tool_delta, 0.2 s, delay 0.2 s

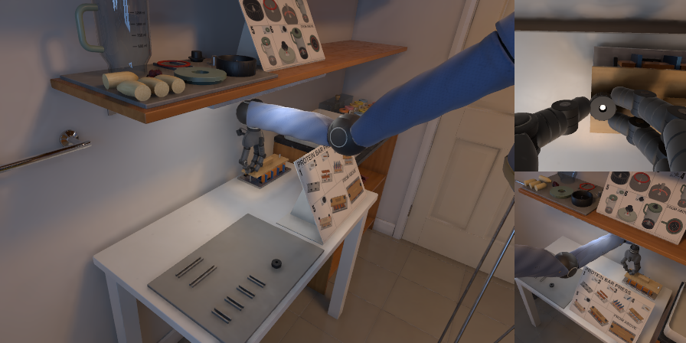R 15 652 1296, -1 100 2, 63 -1 78, 19, tips 0 -21 176, 15 21 178, -15 20 178. Base. Camera 732, 3 46 89, 100 -6 0

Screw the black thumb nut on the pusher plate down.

R500500498500500453507t500496500i500504500m500504500 B500500500
